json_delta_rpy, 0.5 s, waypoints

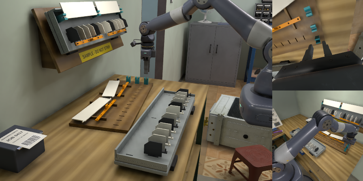R 645 -196 91, -1 0 -100, 11 -99 -1, 33. Base. Camera 265 1096 467, 30 -89 -34, -94 -33 2

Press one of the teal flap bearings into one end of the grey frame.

{"arm": {"position": {"x": 3.5, "y": -1.5, "z": -17.3}, "rotation": {"roll": -0.3, "pitch": -0.5, "yaw": 0.0}}}
